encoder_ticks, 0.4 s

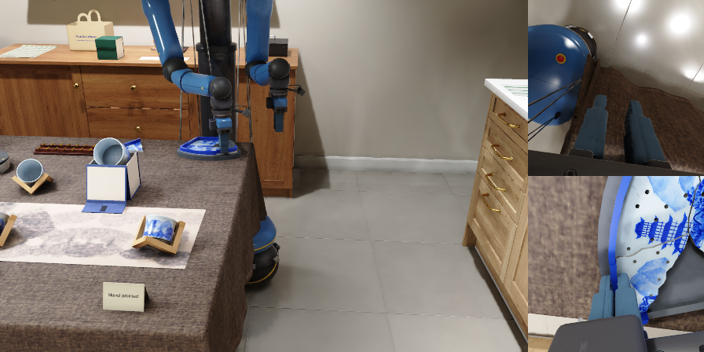R joints -42 21 76 1 -96 112, 443 113 818, 1 3 -100, -94 -34 -2, 6. L joints 21 -17 127 0 -110 -98, 305 300 857, 0 0 -100, 98 21 0, 22. Torso joints 700. Base. Camera 2149 398 1515, -90 -7 -42, -8 100 0
1572,2287,2914,2056,959,3320,6,2283,1854,3496,2049,796,928,22,700,0,0,2048

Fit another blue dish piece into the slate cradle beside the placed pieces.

1568,2299,2888,2049,959,3322,18,2284,1854,3496,2049,796,928,22,700,0,0,2048
